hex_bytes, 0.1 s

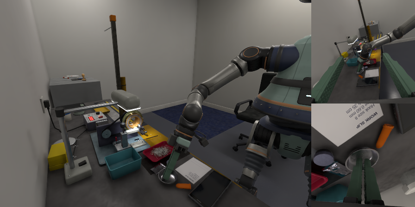R 33 375 390, -41 85 -32, 7 -32 -94, 4. L 427 45 196, -74 7 67, 67 18 72, 80. Camera 394, 0 30 96, 100 1 0

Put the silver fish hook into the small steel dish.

7EC8137C4800800800E99800800800800800800000
